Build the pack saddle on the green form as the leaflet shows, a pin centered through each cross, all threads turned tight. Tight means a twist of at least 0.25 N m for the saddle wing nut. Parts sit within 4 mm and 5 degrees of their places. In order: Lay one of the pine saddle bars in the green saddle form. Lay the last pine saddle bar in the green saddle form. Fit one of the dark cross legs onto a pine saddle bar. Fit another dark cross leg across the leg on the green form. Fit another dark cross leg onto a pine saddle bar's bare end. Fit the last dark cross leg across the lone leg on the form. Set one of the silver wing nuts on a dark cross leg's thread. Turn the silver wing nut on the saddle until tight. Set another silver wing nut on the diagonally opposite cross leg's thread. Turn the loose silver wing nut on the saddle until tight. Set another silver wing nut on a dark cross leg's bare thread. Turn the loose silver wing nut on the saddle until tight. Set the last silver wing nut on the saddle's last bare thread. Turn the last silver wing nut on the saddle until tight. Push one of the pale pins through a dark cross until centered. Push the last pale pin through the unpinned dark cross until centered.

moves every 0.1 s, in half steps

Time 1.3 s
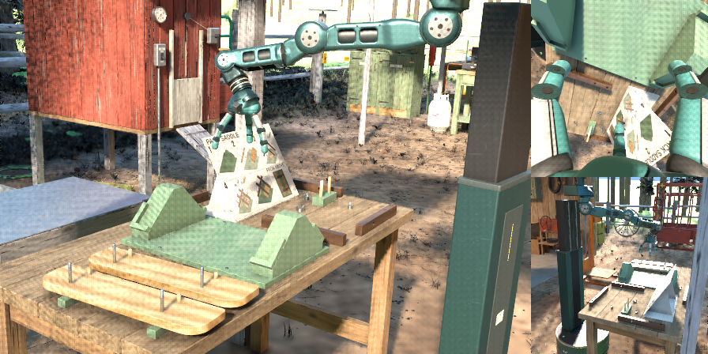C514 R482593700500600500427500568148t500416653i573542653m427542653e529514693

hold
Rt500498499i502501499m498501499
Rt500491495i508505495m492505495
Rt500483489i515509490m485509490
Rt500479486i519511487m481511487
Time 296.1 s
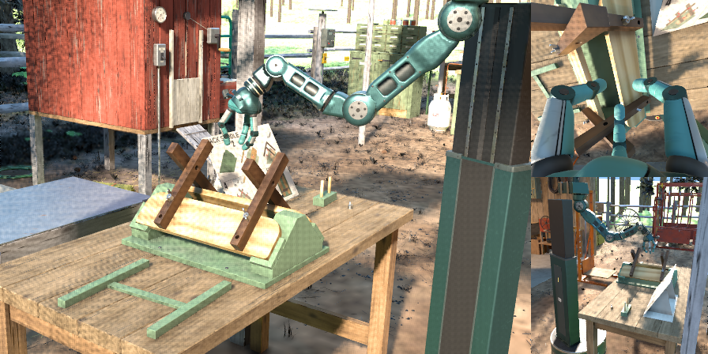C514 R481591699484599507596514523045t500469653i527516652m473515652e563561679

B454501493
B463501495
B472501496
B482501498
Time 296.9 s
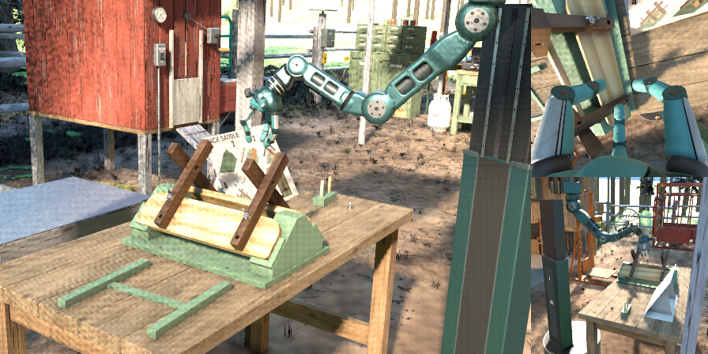C514 R494591712485599507597514520045t500469653i527516652m473515652e578561690

B506500469
B508500460
R501500504 B509500451
B512500444
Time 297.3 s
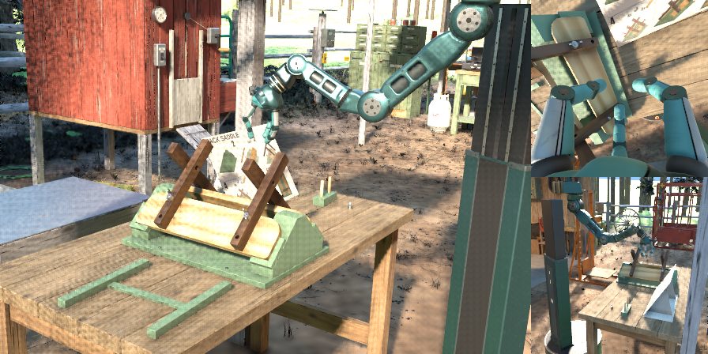C514 R496591729485599509599514508045t500469653i527516652m473515652e577561696

R499500502 B513500437
B514500431
B515499424
B517499419
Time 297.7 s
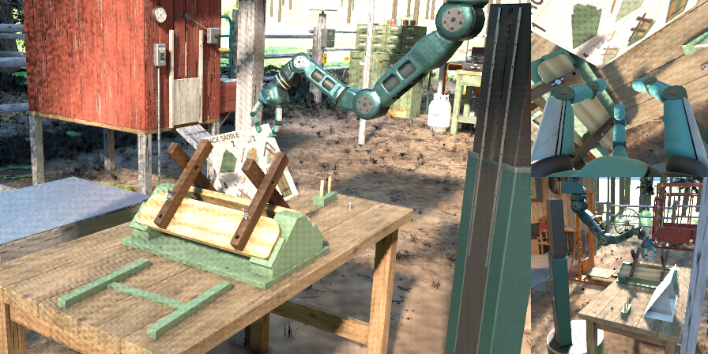C514 R503591756488599512598514489045t500469653i527516652m473515652e576561708

R501500503 B517499416
B518499414
B518499412
B518499411
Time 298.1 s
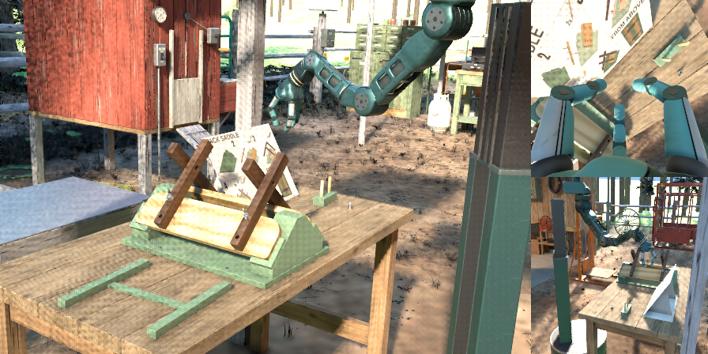C514 R519591787491599514593514466045t500469653i527516652m473515652e578561722

B518499410
B518499412
B517499416
B516499419
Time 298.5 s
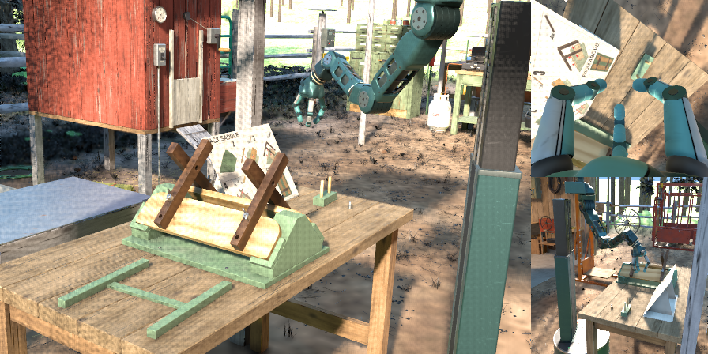C514 R542591813494599516582514444045t500469653i527516652m473515652e584561736

B515499425
B514499431
R501500498 B513499438
B512499445
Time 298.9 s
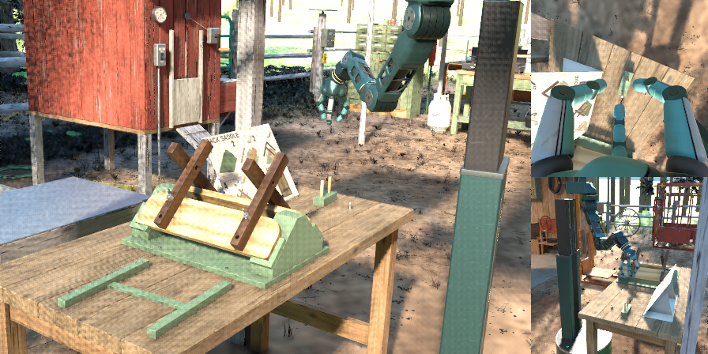C514 R561591827497599517571514431045t500469653i527516652m473515652e591561745

R499500497 B510499454
B508500463
B506500473
R498498499 B504500482
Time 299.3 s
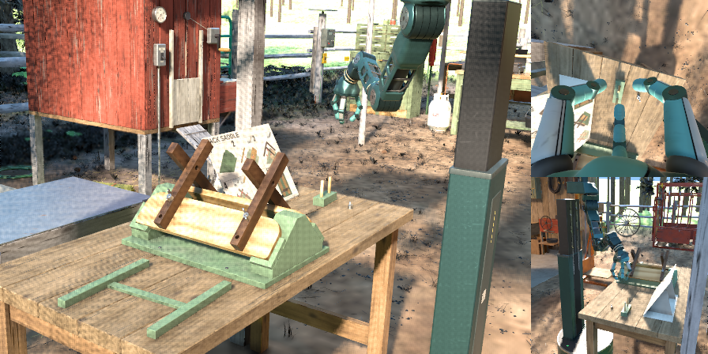C514 R575591835499599517563514424045t500469653i527516652m473515652e595561750

R496498499
hold
hold
hold
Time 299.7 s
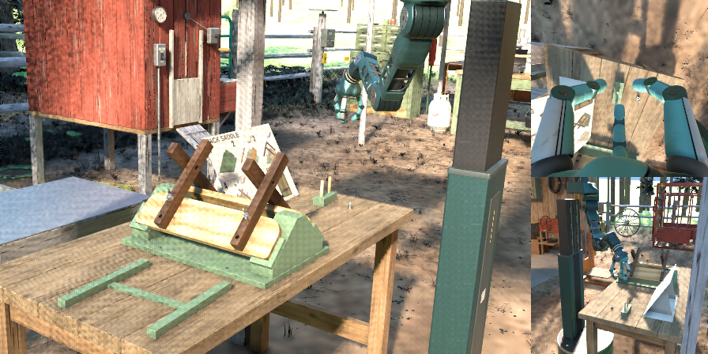C514 R577591835499599517562514423045t500469653i527516652m473515652e596561751

hold
hold
R502524484498500499500
R503552463496502501500
R504582440494504500500
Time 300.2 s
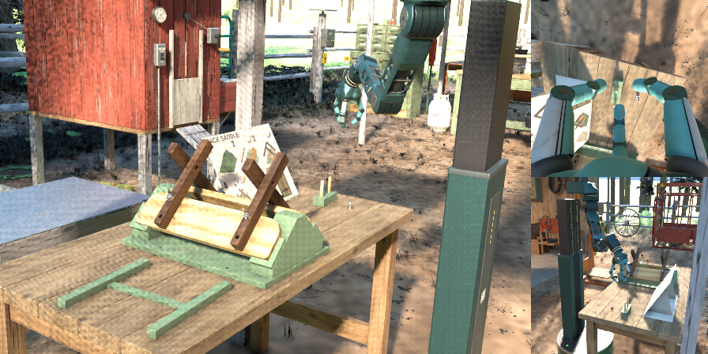C514 R577594833500599516562513423045t500469653i527516652m473515652e596564748

R504596429491504501500
R505608421491504501500
R506608419491504501500
R506610417492504499500
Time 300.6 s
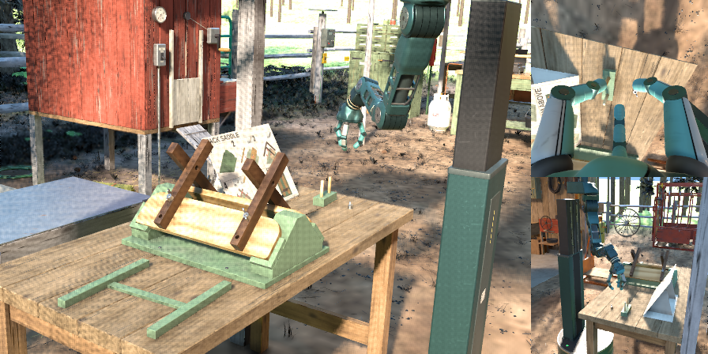C514 R578614819499599511560509420045t500469653i527516652m473515652e598574733

R506608417490504499500
R506608417489504500500
R506604419491504501500
R506602424492502499500
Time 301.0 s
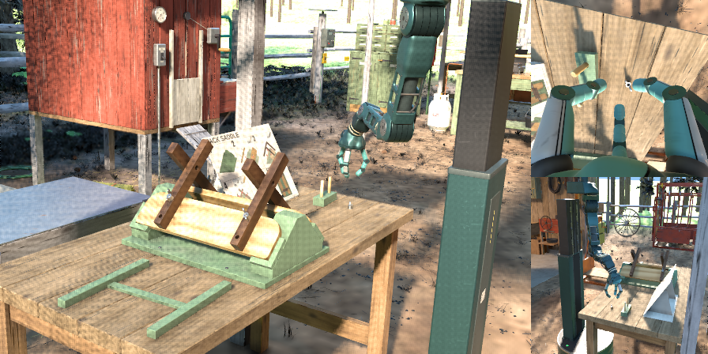C514 R579639799500600503557503418045t500469653i527516652m473515652e600580718

R506594436494502500500
R503580461
R502566484
R501538498
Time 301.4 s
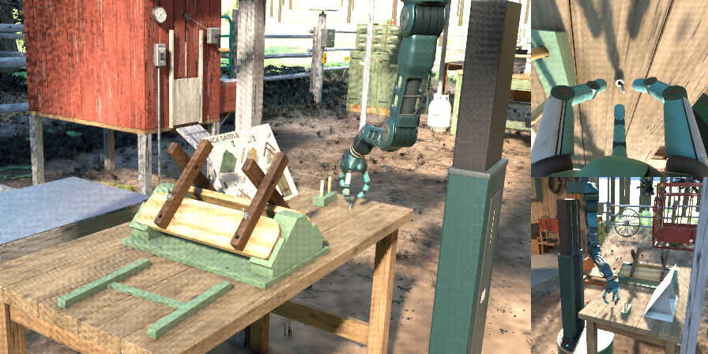C514 R580654790500600500556500417045t500469653i527516652m473515652e600582712

hold
hold
hold
hold
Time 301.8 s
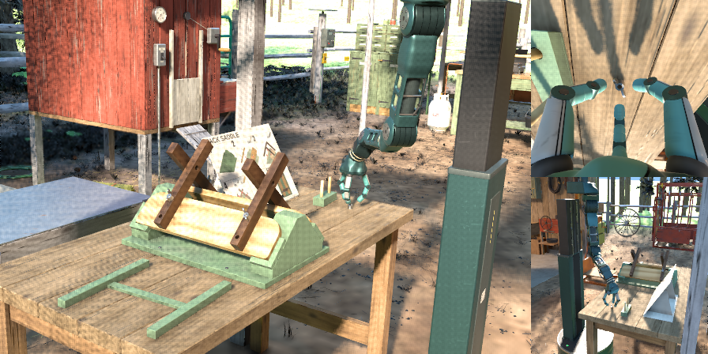C514 R580657790500600500556500417045t500469653i527516652m473515652e600582713

hold
R500512500
R500526500
R501532498
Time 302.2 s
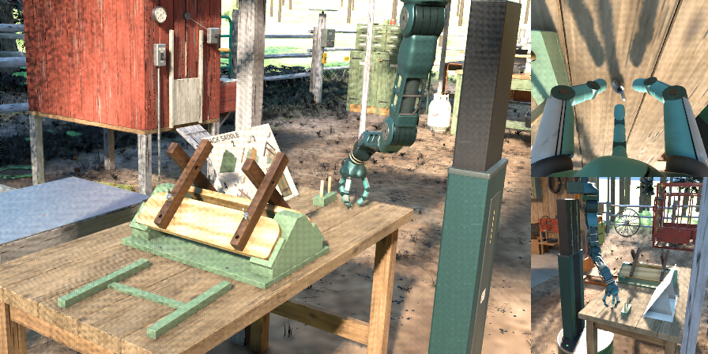C514 R580661790500600500556500417045t500469653i527516652m473515652e600582714

R499528497
R500516500
R500506500
hold
hold
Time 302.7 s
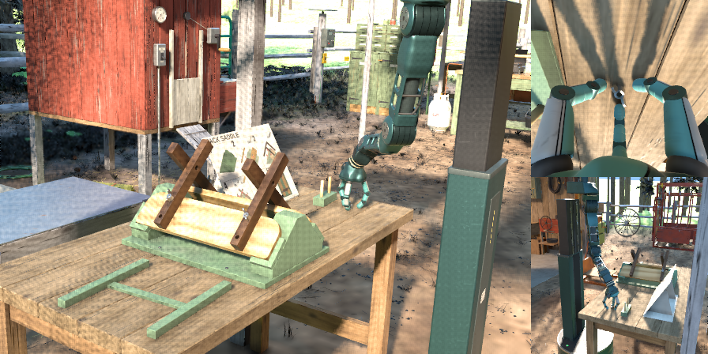C514 R580664790500600500556500417045t500469653i527516652m473515652e600581715

Rt500506500i496498500m504498500
Rt500511500i491495500m509495500
Rt500512500i490494500m510494500
Rt500511500i490494500m510494500
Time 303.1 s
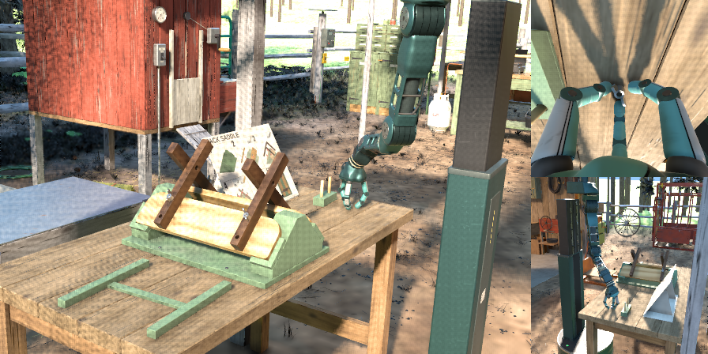C514 R580663790500600500556500417029t500478653i521512652m480512652e600581715

Rt500505500i494497500m504498500
Rt500504500i496498500m504498500
Rt500505498i495497498m506497498
Rt500515493i483490490m518490490
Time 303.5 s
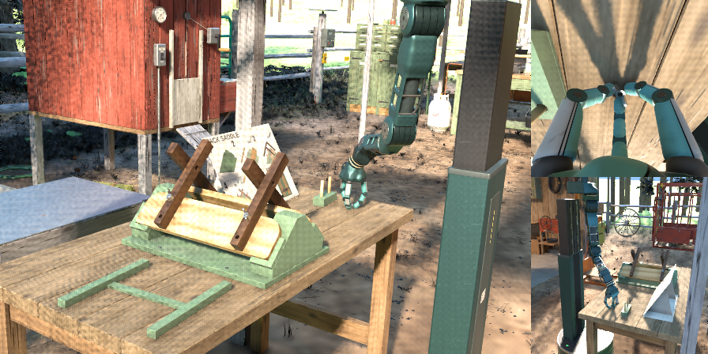C514 R580664790500600500556500417015t500485652i515509652m487508652e600581715

Rt500522487i473485481m526485481
Rt500519489i475486483m522488485
Rt500516491i479488486m518490488
Rt500515492i480488487m517490489
Ri481489488
Rt500514492m516491490
hold
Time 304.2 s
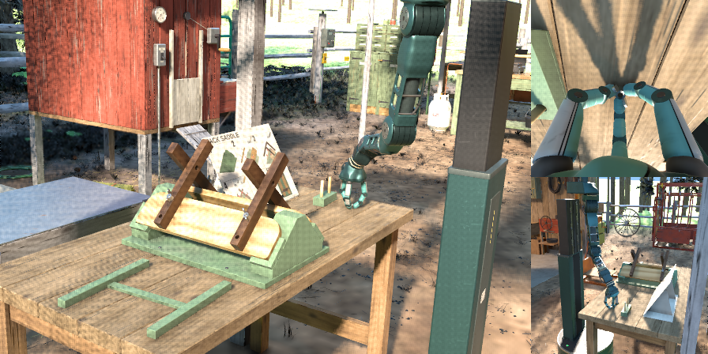C514 R580664790500600500556500417012t500487651i514508651m489507651e600581715

R499488502
R500466500
R494448494499496502500
R485440482499488504500
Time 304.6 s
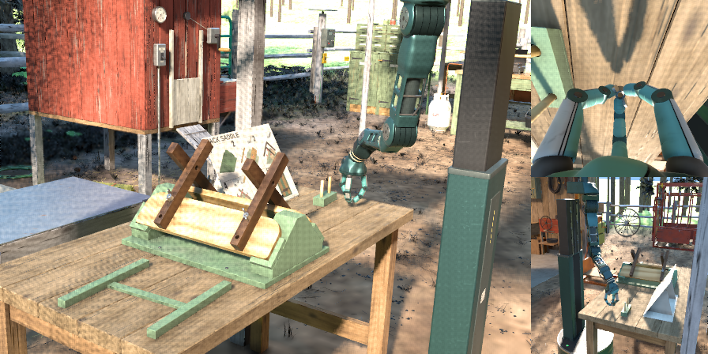C514 R579656789499600500558501418012t500487651i514508651m489507651e600582712

R468440459499472510500
R449444429498452518500
R434448404497438527500
R427452395498430529500
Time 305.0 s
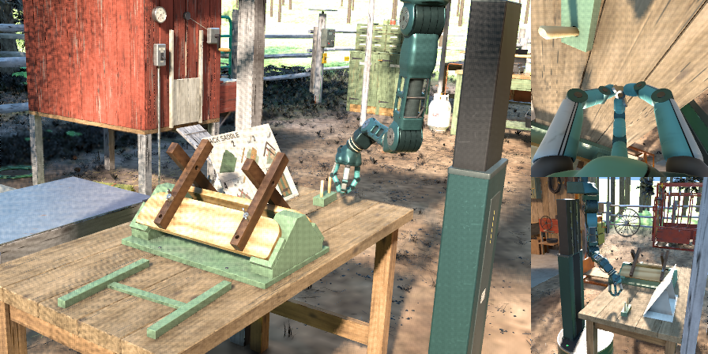C514 R568645774486599497581509442012t500487651i514508651m489507651e602584703

R426458391497428531500
R427460389497428531500
R427460389499430533500i481488487m516492490
R429460390501430534500
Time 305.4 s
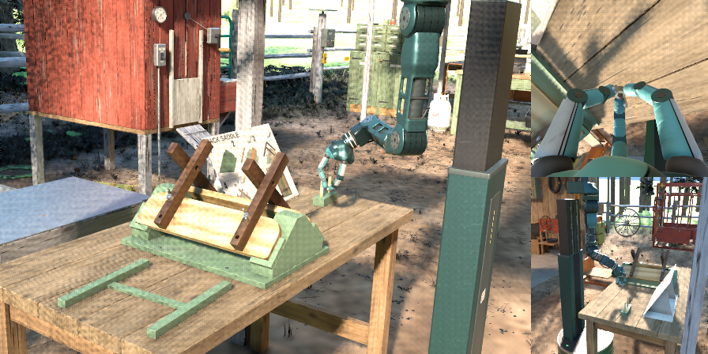C514 R553636752470594486595528487012t500487651i514508651m489507651e603585694

R430462388500428536500
R430462386500428536500i481488487m517492490
R432462387499430538500t501515492i480487487m517492490
R432462387501430539500i480487487m517492490
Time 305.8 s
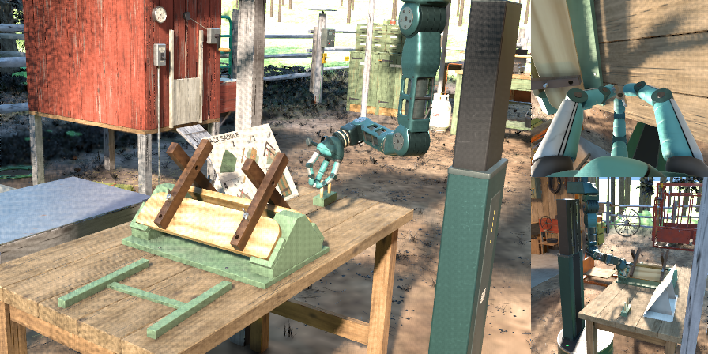C514 R541629731460587471583548528012t500487651i514508651m489507651e604585692

R434462387501430539500i480487487m517492490
R434462387501430539500i480487487m517492490
R436466388501432539500i481487487m517492490
R436474388501436539500i481487487m517492490
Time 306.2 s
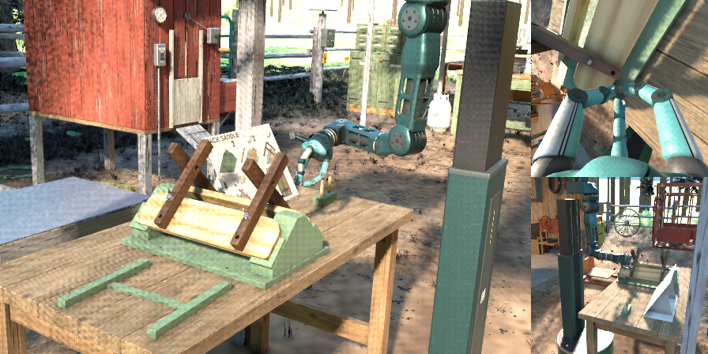C514 R526621705458576451541565564012t500487651i514508651m488507651e602585694

R443490399499448532500i481487487m517492490
R454508422499466521500t501514492i481487487m517492490
R469516451499484510500t501514492i481487487m517492490
R485510478t501514492i481487487m517492490
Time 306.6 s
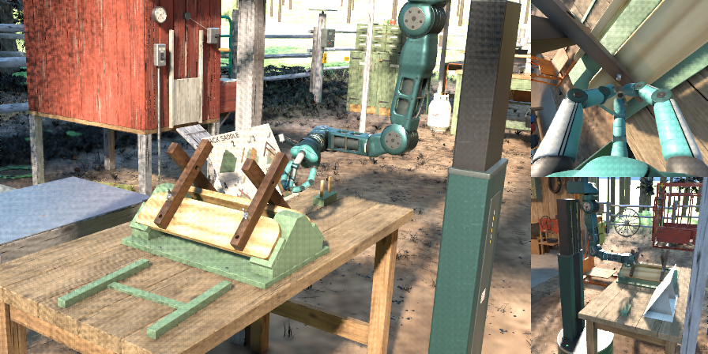C514 R518622690460571442518568571012t500487651i514508651m488507651e597584697

Rt501515492i481487487m517492490
R502500501499500502500t501515492i480487487m517492490
Rt501515492i480487487m517492490
Rt501515492i480487487m517492490
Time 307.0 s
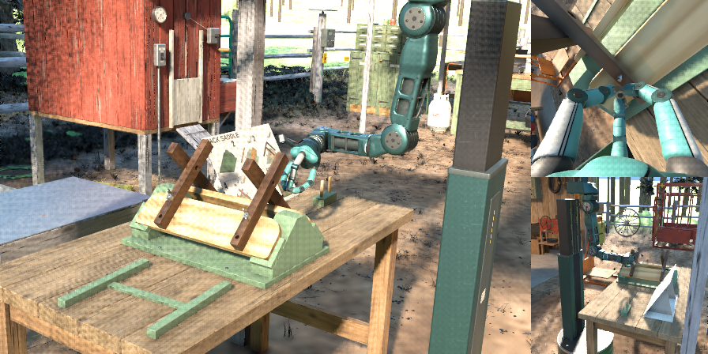C514 R518622690459570441517569570012t500487651i514508651m488507651e597584697

R491502495t501515492i480487487m517492490
R479504488497502501500t501515492i481487487m517492490
R475506487497504503500t501515492i481487487m517493490
R483510488t501515492i481487487m517493490
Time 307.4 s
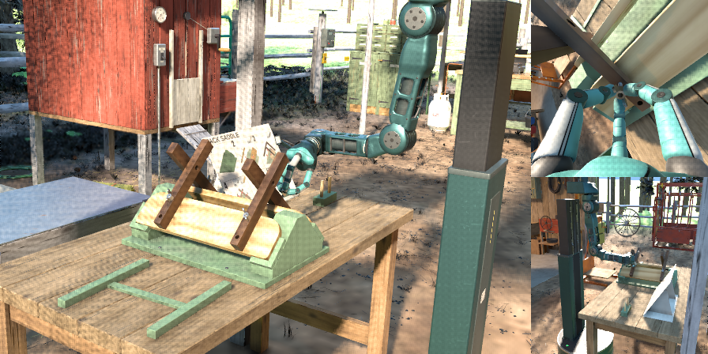C514 R515623688458569441518570569012t500487651i514508651m488507651e596584697

R493512489499502502500t501515492i481487487m517493490
R498510493t501515492i481487487m517493490
R501508496t501515492i481486487m517493490
R501506498t501515492i481486487m517493490
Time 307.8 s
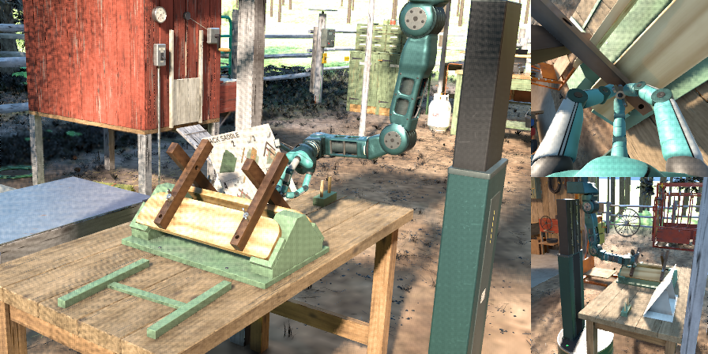C514 R514625687457568441518570569012t500487651i514508651m488507651e596584697

R501504496t501515492i481486487m517493490
R501504496t501515492i481486487m517493490
R499502497t501515492i481486486m517493490
R498502499t501515492i481486486m517493490
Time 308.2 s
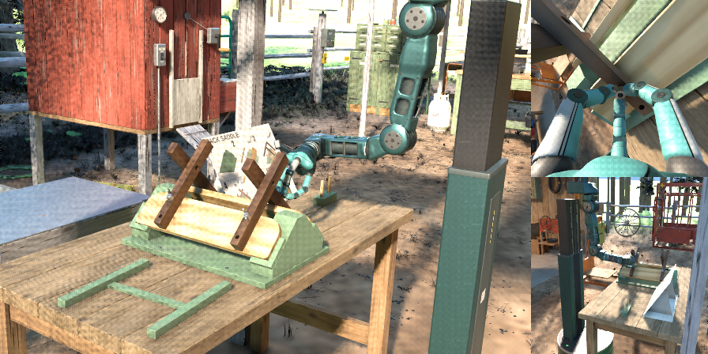C514 R514625686457568441518570569012t500487651i514508651m488507651e596584697

R497500501t501515492i480486486m517493490
R496500501t501515492i480486486m517493490
R497498497t501515492i480486486m517493490
R499500496t501515492i480486486m517493490
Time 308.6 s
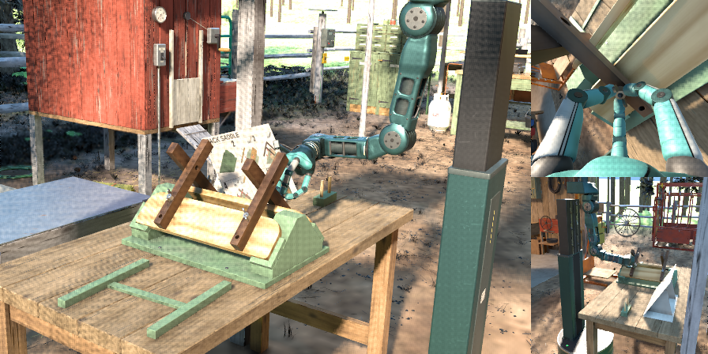C514 R513625686457569441518570569012t500487651i514508651m488507651e595584697

Rt501515492i480486486m518493490
R499504497t501515492i480486486m518493490
R497506497t501515492i480486486m517493490
R497506497t501515492i480486486m517493490
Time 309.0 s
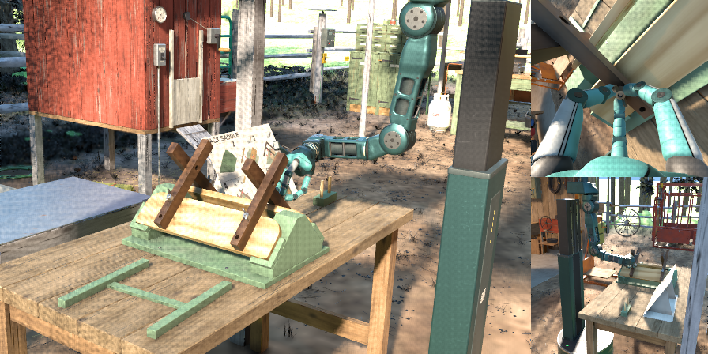C514 R513626685457568441518570569012t500487651i514508651m488507651e595584697

R499504497498506495500t501515492i480486486m517493490
R499502497492516487500t501515492i480486486m517493490
R499502497486524480500t501515492i480486486m517493491
R499502497483528477500t501515492i480486486m517493491
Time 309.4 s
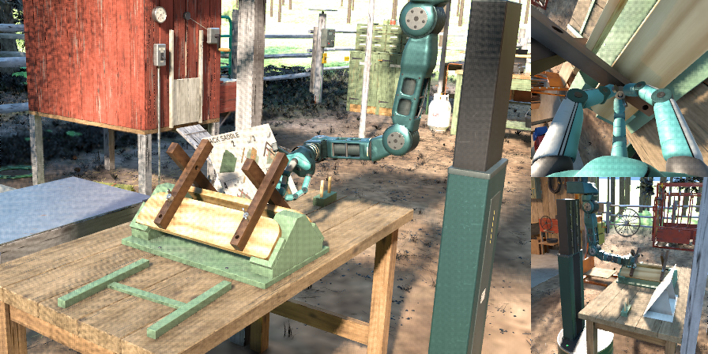C514 R513626685457569442532572561012t500487651i514508651m489507651e597584696

R499502497487524483500t501515492i480486486m517493491
R499502497493512491500t501515491i480486486m517493490
R499502497497504497500t501515491i480486486m517494490
Rt501515492i481486487m517494491
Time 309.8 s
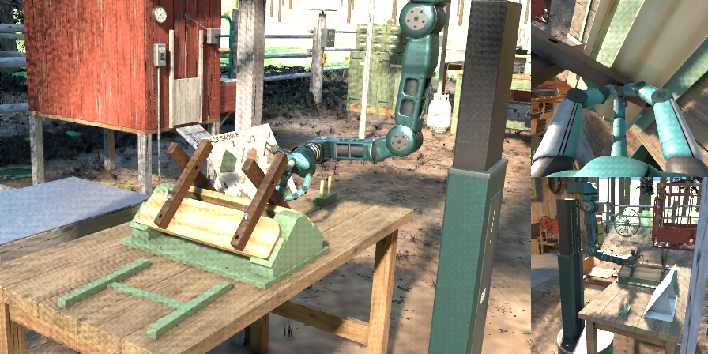C514 R513626685456569442541573555012t500487651i514508651m489507650e600585694

Rt501516491i479485485m518493490
Rt501508496i489492493m509497495
Rt500499500i499500500m501500500
Ri501500500m499500500
R498502499t500498500i501501500m499501500
Rt500498500i501501500m498501500
Rt500497500i502501500m498501500
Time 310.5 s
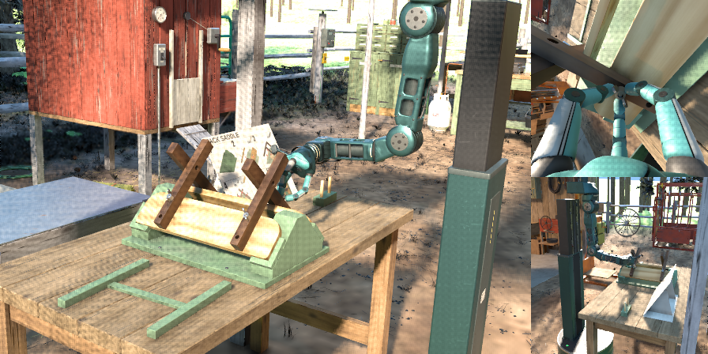C514 R513627685456569442541573555017t500484651i516509652m487508651e600585694

Rt500490500i508505500m491505501
Rt500484500i511506500m487507501
Rt500488501i509505501
Rm493504501
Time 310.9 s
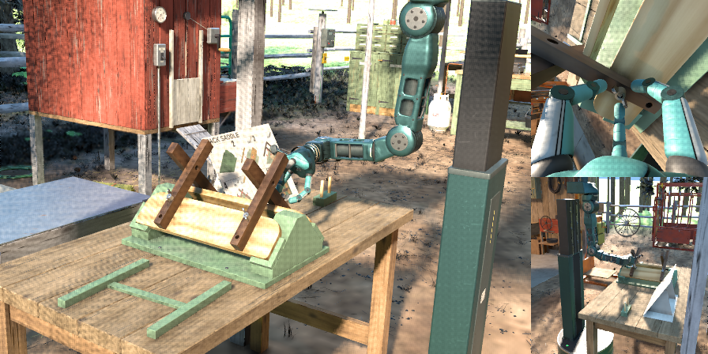C514 R513627685456569442541573555043t500469652i526515652m475514652e600585694

hold
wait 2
R502498501
R503496503
R504492506
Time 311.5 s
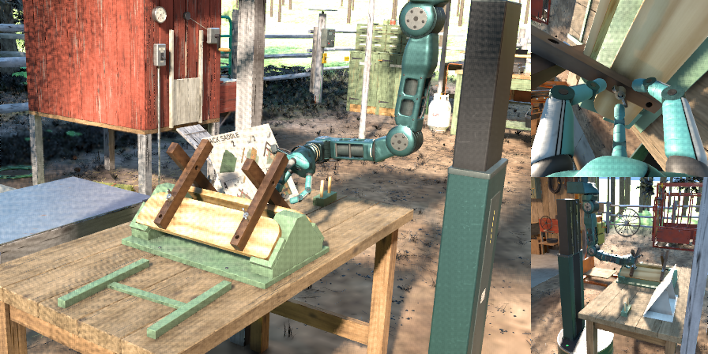C514 R513626685456569442541573555045t500469652i526515653m473515652e600585694

R507488509
R510484514
R516478503503494503500
R523470478510484508500
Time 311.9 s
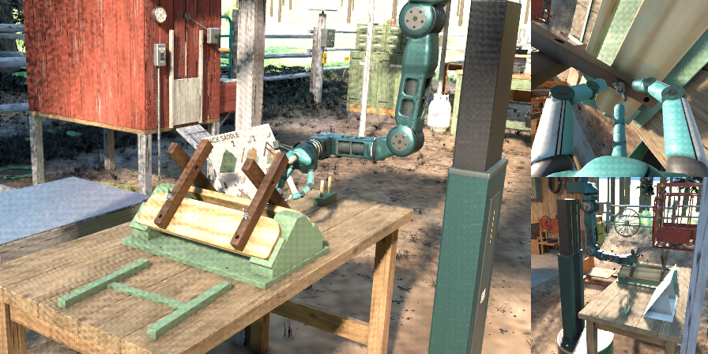C514 R515623687456569442540573556045t500469652i527515653m473515652e601585694

R529466461515476512500
R527468461512476513500
R514484467509482510500
R497508471504490506500
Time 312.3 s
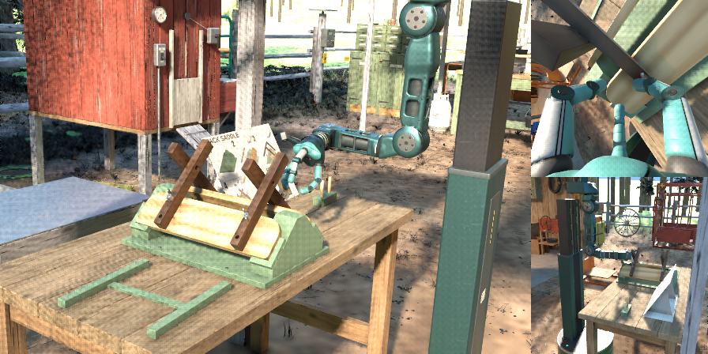C514 R520617681459570442527570566045t500469652i527515653m473515652e604585692

R484520486502494505500
R474516508
R473512522501496503500
R478518531501496503500i505503501
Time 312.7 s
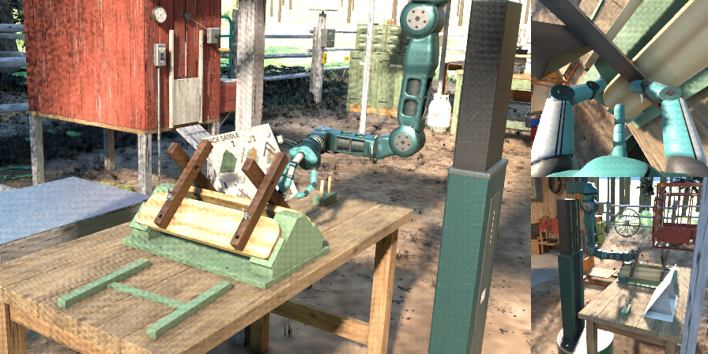C514 R517620679460570442522569569042t500469652i522513651m473515652e600585694

R494526530503496503500
R510532527i508504502
R527530514502496501500i507504502
R538520501502496501500
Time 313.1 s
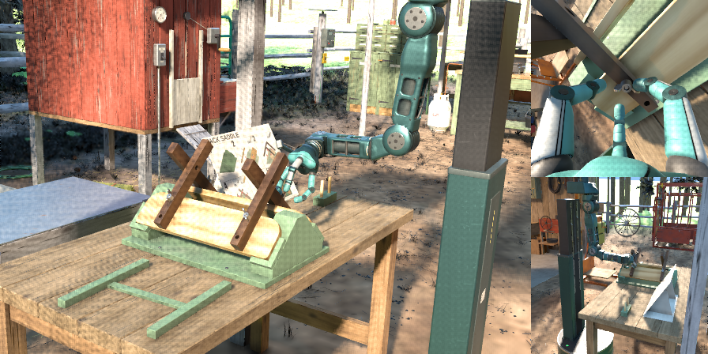C514 R517626685460570442518569571047t500469652i529517653m473515652e598584695

R537504498503496503500
R529486508
R515466501501498503500i496498499
R503454473i494497499
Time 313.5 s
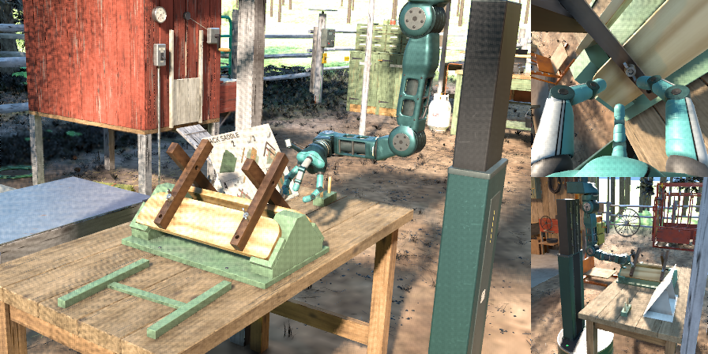C514 R523623685459570442515568572049t500469652i532518653m473515652e602585693

R493466455500498500500i495497499
R485496459
R478512479
R467508503
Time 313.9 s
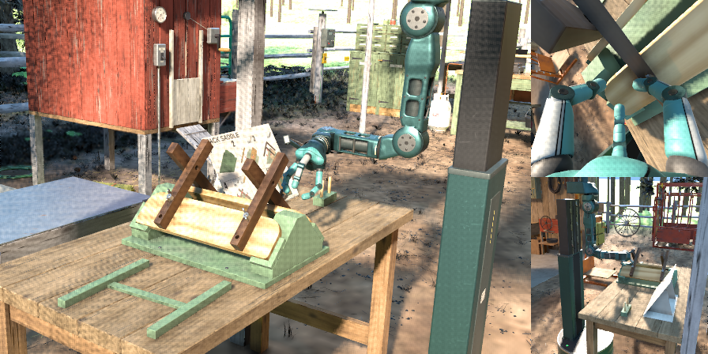C514 R521620678460571442514568572046t500469652i527516653m473515652e603585692

R465504521
R468512529i504502501
R484524533i506504502
R503530529i508505502
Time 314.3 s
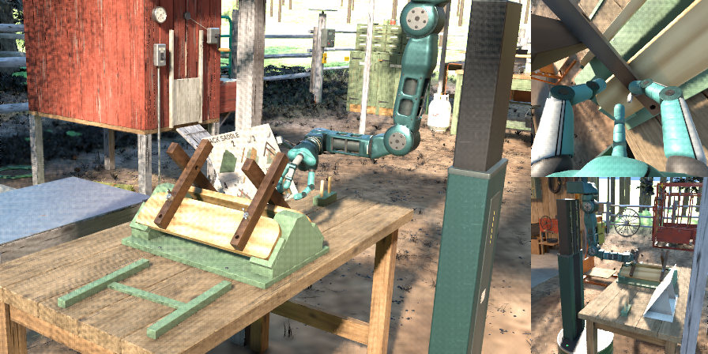C514 R515622682459570441514568572042t500469652i522513651m473515652e597584696

R525532520i509505503
R537524503
R539506499
R529486508
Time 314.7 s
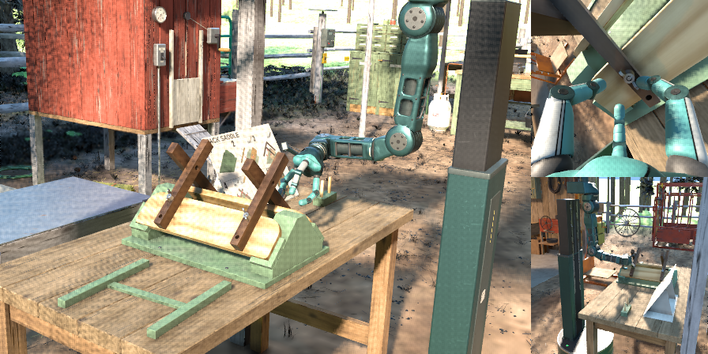C514 R520627684460570441514568572050t500469652i533519654m473515652e600585694

R515466501i496498499
R501454473i494497498
R493466455i495497499
R486496461i497498499
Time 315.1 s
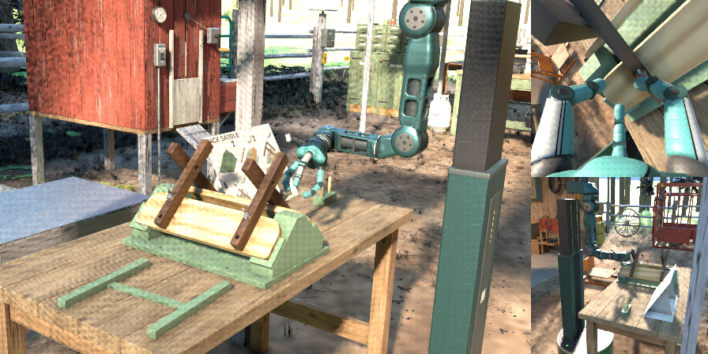C514 R522619680460571442514568572047t500469652i529517653m473515652e604585692

R480512480
R468508501
R465504520
R468512529
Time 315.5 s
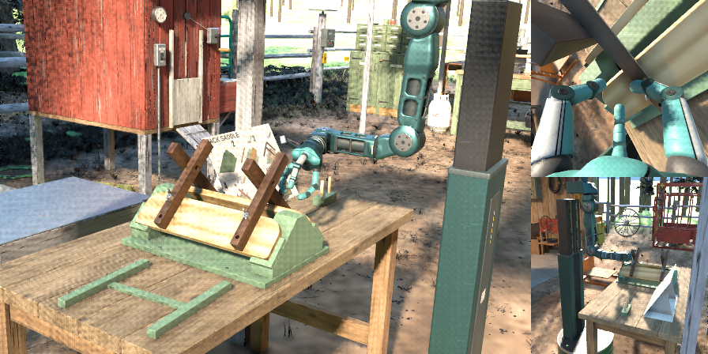C514 R518621679460571442515568572042t500469652i523513651m473515652e600585694

R482522532i506503502
R502530530i508505503
R523534519i509505503
R537526503i507504502
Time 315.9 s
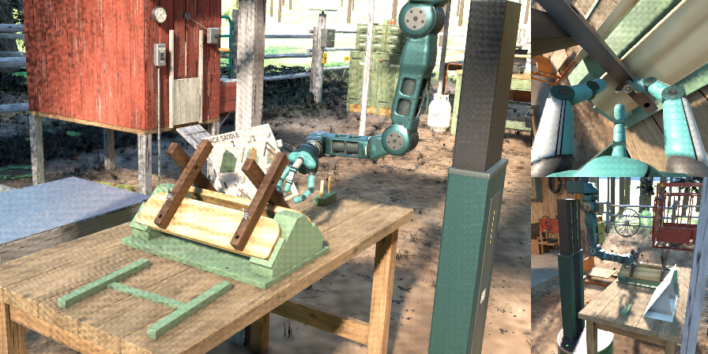C514 R516625684459570441514568572045t500469652i527515652m473515652e597584696

R539506499
R529484508i499500500
R515466501i496498499
R503454473i494496499
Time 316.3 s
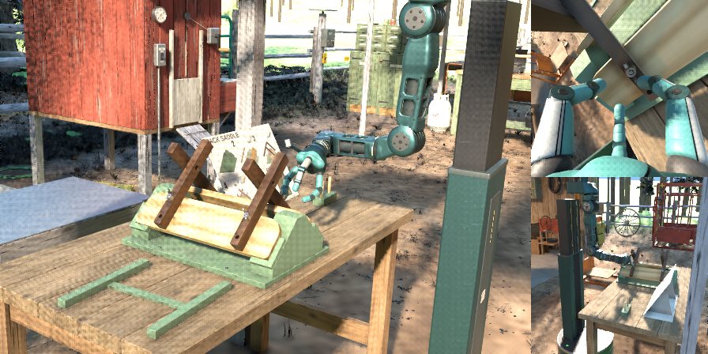C514 R523623685460570442514568572050t500469652i532519654m473515652e601585693

R493466455i495497499
R486496461
R478514479
R468508501
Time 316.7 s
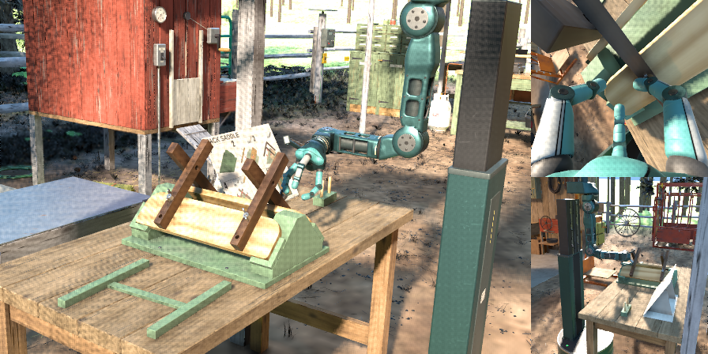C514 R521621678460571442514568572046t500469652i528516653m473515652e603585692

R464502519
R468510531
R484524533i506503501
R503532529i507504502
